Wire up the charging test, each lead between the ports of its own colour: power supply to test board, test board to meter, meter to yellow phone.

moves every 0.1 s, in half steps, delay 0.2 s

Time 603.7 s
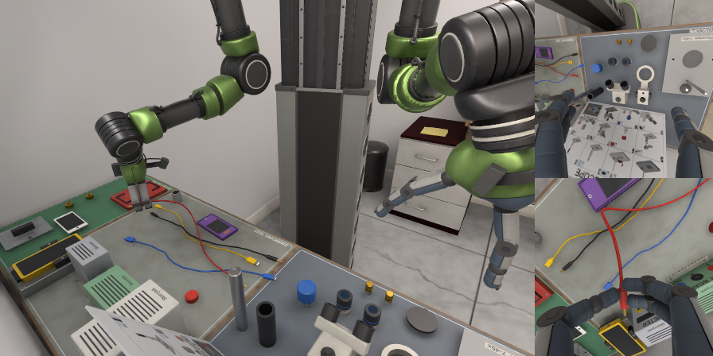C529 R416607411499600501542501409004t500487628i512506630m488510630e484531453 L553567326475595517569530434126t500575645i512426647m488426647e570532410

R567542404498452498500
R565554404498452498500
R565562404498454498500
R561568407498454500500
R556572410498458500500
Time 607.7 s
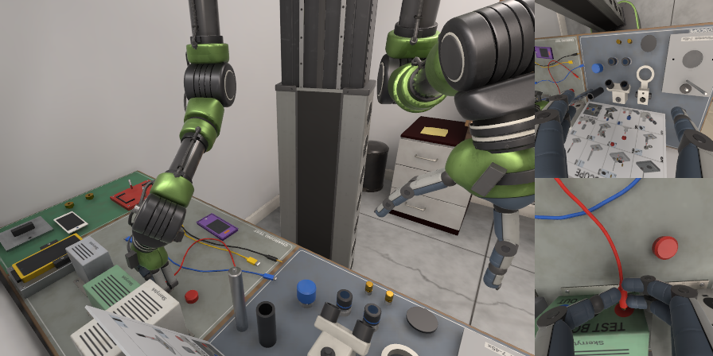C529 R431634368497600496580500440002t500488628i512506630m488509630e465534431 L553567326475595517569530434126t500575645i512426647m488426647e570532410

R486496474
R484496474
R486494476
Rt500508495i500492495m500493496
hold
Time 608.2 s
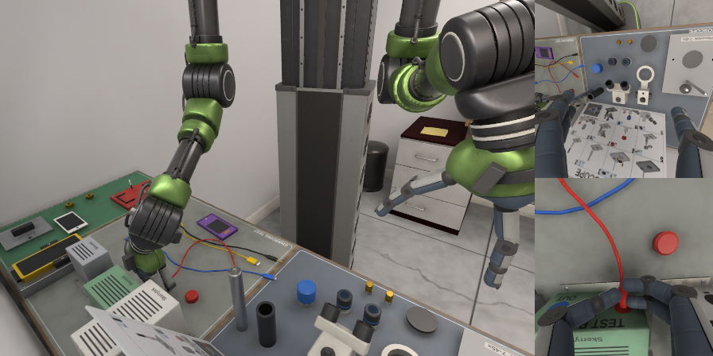C529 R430634367497600496580500440002t500489627i512506630m488509630e464534429 L553567326475595517569530434126t500575645i512426647m488426647e570532410

hold
R491496483498500500500t500509495i500491495
R494496491t500505497i500496496m500496497
R500498498500500500500t500499500i500504499m500503499
R503498504t500494502i500510500m500507501
R503498506t500493502i500511500m500508501
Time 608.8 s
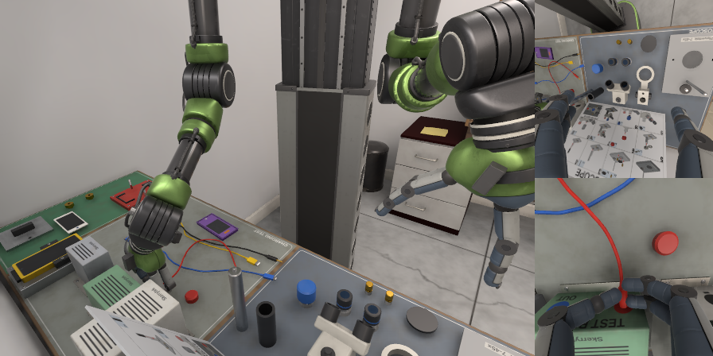C529 R430634367497600496580500440002t500489627i512506630m488509630e465534430 L553567326475595517569530434126t500575645i512426647m488426647e570532410

Rt500494502i500508501
Rt500497501i500503500m500503500
R503498506t500499500i500501500
hold
Rt500501500
